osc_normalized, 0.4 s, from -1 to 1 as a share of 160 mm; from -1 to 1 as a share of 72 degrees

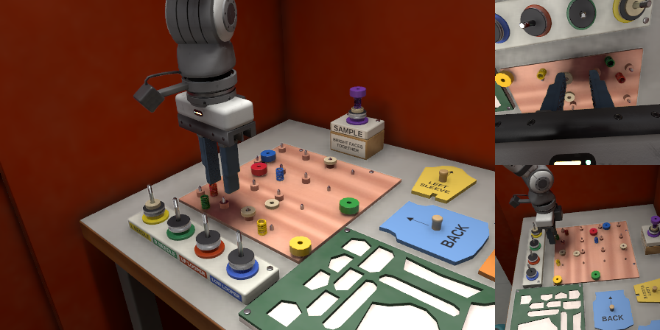R 534 -53 71, 0 1 -100, 57 82 1, 31. Base. Camera 7 -243 368, 86 25 -45, 23 -97 -9

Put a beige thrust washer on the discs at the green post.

[0.037, -0.170, -0.158, 0.005, 0.002, 0.035, 0.44, 0.000, 0.000, 0.000]
